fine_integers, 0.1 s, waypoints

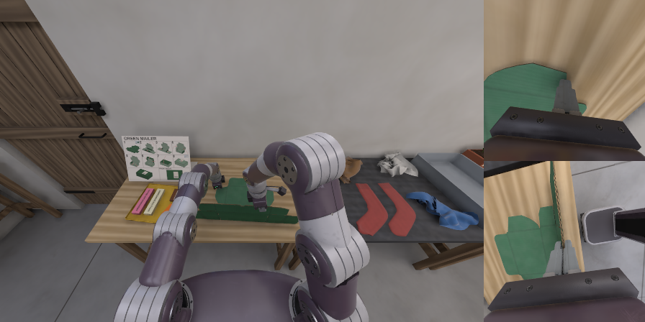R 389 -93 225, 1 -21 -98, -100 1 -2, 6. L 655 130 24, 21 -7 -97, 97 13 20, 0. Base. Camera 26 0 847, 73 -1 -69, -1 -100 0
38918,-9320,22453,21014,-21372,2387,601,65466,12979,2414,19425,21935,1262,0,0,0,0

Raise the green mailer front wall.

32148,-9029,18734,20947,-21350,2329,34,64991,18394,2798,17167,23843,-318,0,-9,-2,-1
